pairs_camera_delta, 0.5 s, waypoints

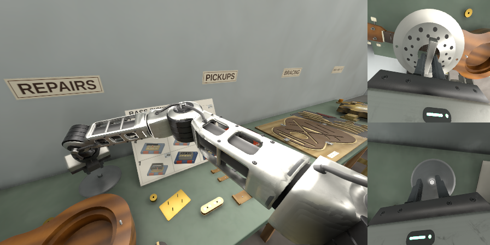R -346 176 476, -33 64 69, 70 -32 63, 33. L -448 230 140, 0 89 45, 90 -19 39, 17. Base. Camera 440, 0 -89 -45

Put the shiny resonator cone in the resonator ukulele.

R: position x=+5 y=+31 z=+18 rotation rx=+0.1 ry=+0.0 rz=+0.1 | L: position x=+0 y=-1 z=+0 grip=-17 | base forward=+0 left=+0 turn_left=+0.0
